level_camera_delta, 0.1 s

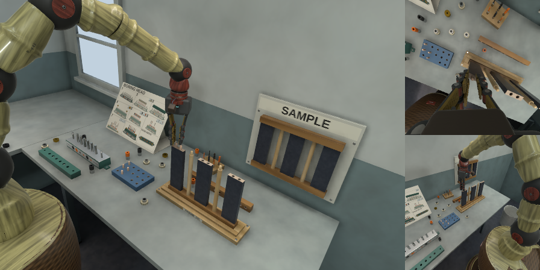R -56 536 926, 0 100 0, 99 0 -17, 18. Base. Camera 812, 4 48 88, 100 -9 0

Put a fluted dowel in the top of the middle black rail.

R484484506500500500500 B500500500
